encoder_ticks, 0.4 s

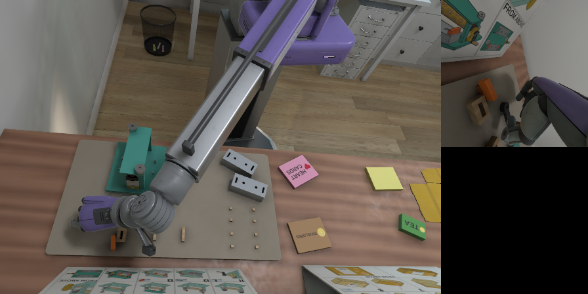R joints 43 75 267 -50 -72 48, 493 -613 31, -53 -5 -85, 6 -100 1, 17, tips 17 23 105, 17 73 105, 7 36 87, -9 31 78, -18 33 70. Torso joints 697. Base. Camera 810 -516 766, -53 28 -81, 23 96 18
2537,2905,267,1476,1234,2591,17,17,23,105,17,73,105,7,36,87,-9,31,78,-18,33,70,697,0,0,2048

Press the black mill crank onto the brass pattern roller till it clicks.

2537,2886,273,1472,1246,2607,13,17,23,105,17,72,105,6,37,87,-8,31,78,-18,32,71,697,0,0,2048
